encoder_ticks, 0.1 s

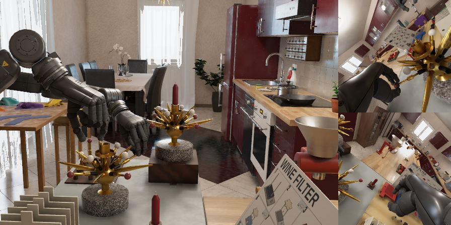R joints 31 73 5 105 63 -91 24, 432 -507 1181, 8 -2 -100, 97 -25 9, 13, tips 15 27 124, 15 67 126, 6 43 74, -10 40 66, -22 39 59. L joints 82 -9 -86 49 87 -30 -17, 583 -245 1051, 26 -29 -92, -35 86 -37, 12, tips 15 -32 124, 23 -58 125, 6 -59 125, -10 -42 57, -22 -41 52. Torso joints 371. Base. Camera 397 -1275 1391, 26 94 -20, 96 -26 2
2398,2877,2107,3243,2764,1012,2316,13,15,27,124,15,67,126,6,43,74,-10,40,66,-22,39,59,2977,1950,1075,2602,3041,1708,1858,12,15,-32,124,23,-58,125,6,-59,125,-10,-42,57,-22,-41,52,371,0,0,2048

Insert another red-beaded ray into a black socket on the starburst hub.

2398,2877,2107,3243,2764,1012,2316,13,15,27,124,15,67,126,6,44,74,-10,41,66,-21,39,59,2979,1953,1060,2625,3014,1717,1903,0,16,-40,122,23,-54,124,6,-57,124,-11,-43,58,-22,-41,52,371,0,0,2048
